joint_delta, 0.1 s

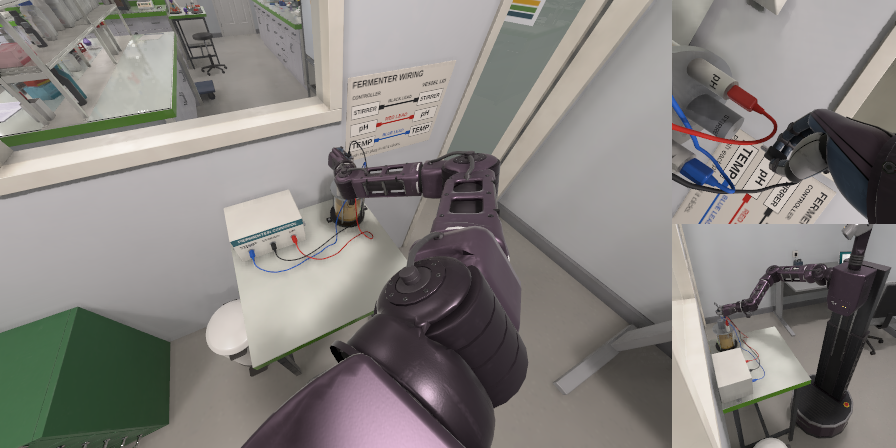R joints 39 78 -64 97 -14 -59 26, 498 -553 273, 19 -96 -22, 98 20 -3, 9, tips 13 27 104, 20 49 105, 6 49 105, -8 36 47, -18 35 43. Torso joints 767. Base. Head -48 51. Camera 102 -60 703, 43 -47 -77, -74 -67 0

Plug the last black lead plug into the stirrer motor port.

R496494498493493501505491t501515495i499493497m499493497r500500500l500500500 B500500500 E501500
